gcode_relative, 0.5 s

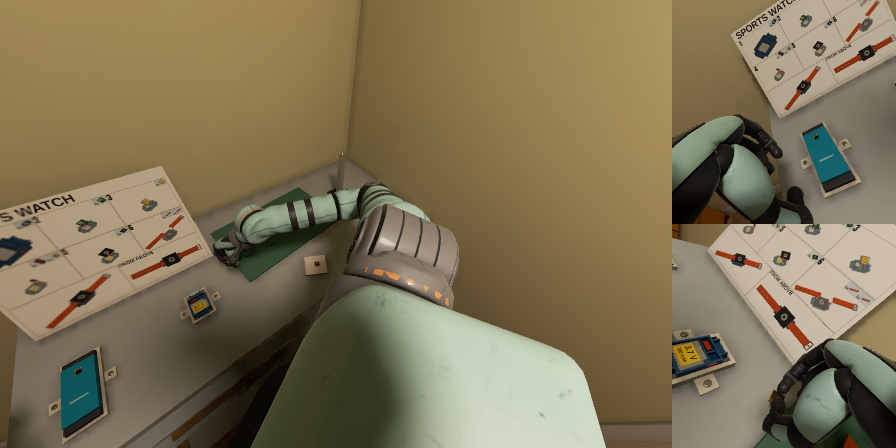R 444 -285 875, 0 24 -97, 100 -5 -1, 2, tips 14 27 91, 16 46 92, 5 37 54. L 467 145 972, -7 -23 -97, -96 28 0, 22, tips 13 -15 91, 13 -63 92, 5 -37 62. Base. Head -67 46. Camera 55 -75 1440, 23 -64 -74, -92 -39 6

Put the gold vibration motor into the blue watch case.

T1 G91 G1 X32.6 Y80.2 Z-26.2 A0.0 B0.0 C-21.2 S0.2
T2 G91 G1 X0.3 Y1.1 Z-0.3 A0.0 B0.0 C0.0 S22.6
